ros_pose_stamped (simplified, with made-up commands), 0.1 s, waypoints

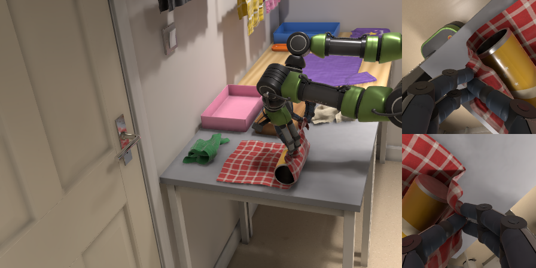R 553 -87 128, -34 -3 -94, -60 -76 24, 0, tips 0 -12 144, 12 -1 145, -12 -2 144. L 535 107 129, -34 -5 -94, 73 -65 -23, 0, tips 0 6 144, 12 -3 146, -12 2 144. Base. Camera 129 1275 849, 46 -76 -47, -88 -46 -11
right_pose: {position: {x: 0.5529, y: -0.0872, z: 0.1277}, orientation: {x: 0.926, y: -0.335, z: -0.156, w: 0.073}}
right_gripper: {position: 0.0000}
right_thumb: {thumb_x: 0.0000, thumb_y: -0.0123, thumb_z: 0.1438}
right_index: {index_x: 0.0115, index_y: -0.0012, index_z: 0.1446}
right_middle: {middle_x: -0.0115, middle_y: -0.0019, middle_z: 0.1440}
left_pose: {position: {x: 0.5354, y: 0.1066, z: 0.1290}, orientation: {x: -0.892, y: -0.417, z: 0.165, w: 0.051}}
left_gripper: {position: 0.0000}
left_thumb: {thumb_x: 0.0000, thumb_y: 0.0064, thumb_z: 0.1442}
left_index: {index_x: 0.0115, index_y: -0.0034, index_z: 0.1462}
left_middle: {middle_x: -0.0115, middle_y: 0.0022, middle_z: 0.1442}
base: {forward: 0.0000, left: 0.0000, turn_left: 0.000}

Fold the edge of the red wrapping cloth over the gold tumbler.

right_pose: {position: {x: 0.5870, y: -0.0870, z: 0.1225}, orientation: {x: 0.917, y: -0.332, z: -0.198, w: 0.096}}
right_gripper: {position: 0.0001}
right_thumb: {thumb_x: 0.0000, thumb_y: 0.0097, thumb_z: 0.1316}
right_index: {index_x: 0.0115, index_y: -0.0165, index_z: 0.1356}
right_middle: {middle_x: -0.0115, middle_y: -0.0158, middle_z: 0.1363}
left_pose: {position: {x: 0.5681, y: 0.1133, z: 0.1231}, orientation: {x: -0.884, y: -0.414, z: 0.205, w: 0.070}}
left_thumb: {thumb_x: 0.0000, thumb_y: -0.0169, thumb_z: 0.1303}
left_index: {index_x: 0.0115, index_y: 0.0165, index_z: 0.1354}
left_middle: {middle_x: -0.0115, middle_y: 0.0176, middle_z: 0.1354}
base: {forward: 0.0001, left: 0.0000, turn_left: 0.000}
